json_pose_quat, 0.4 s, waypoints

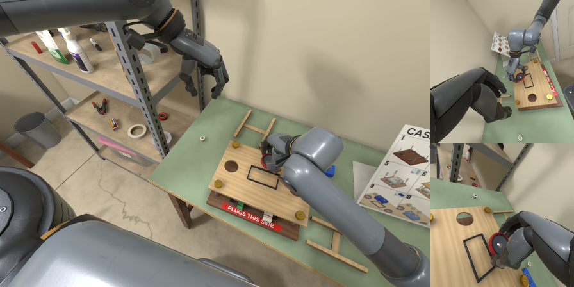R 479 -31 982, -1 -1 -100, 86 50 -1, 51, tips 17 11 123, 26 79 125, 6 79 125, -13 42 57. L 470 178 1197, 0 0 -100, -34 94 0, 32, tips 17 -22 123, 26 -71 125, 6 -71 125, -13 -40 66. Base. Camera 120 25 1493, 56 20 -80, 34 -94 0
{"right": {"position": [0.479, -0.031, 0.982], "rotation": [0.000, 0.498, 0.867, -0.008], "gripper": 0.051, "thumb": [0.017, 0.011, 0.123], "index": [0.026, 0.079, 0.125], "middle": [0.006, 0.079, 0.125], "ring": [-0.013, 0.042, 0.057]}, "left": {"position": [0.470, 0.178, 1.197], "rotation": [0.002, 0.172, -0.985, -0.002], "gripper": 0.032, "thumb": [0.017, -0.022, 0.123], "index": [0.026, -0.071, 0.125], "middle": [0.006, -0.071, 0.125], "ring": [-0.013, -0.040, 0.066]}, "base": [0.000, 0.000, 0.000]}

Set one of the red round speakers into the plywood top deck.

{"right": {"position": [0.455, 0.060, 0.968], "rotation": [0.001, 0.386, 0.922, -0.005], "gripper": 0.036, "thumb": [0.018, 0.028, 0.122], "index": [0.026, 0.069, 0.123], "middle": [0.006, 0.070, 0.122], "ring": [-0.013, 0.041, 0.057]}, "left": {"rotation": [0.002, 0.172, -0.985, -0.001], "middle": [0.006, -0.071, 0.124]}}
